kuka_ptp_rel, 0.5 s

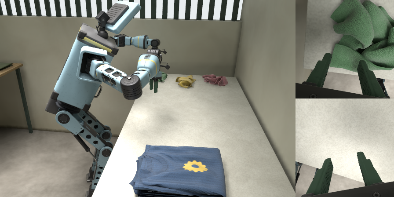R joints 104 64 -61 128 94 -106 47, 398 -291 964, 1 0 -100, 27 -96 0, 44. L joints 112 58 -84 84 92 -89 7, 552 390 879, -4 -9 -99, -32 -94 10, 48. Torso joints 383. Base. Camera 103 -1671 1540, 17 90 -41, 98 -18 0

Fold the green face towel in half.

L: PTP_REL {A1 -3.53, A2 -0.06, A3 0.34, A4 -2.58, A5 1.29, A6 2.79, A7 -3.02}
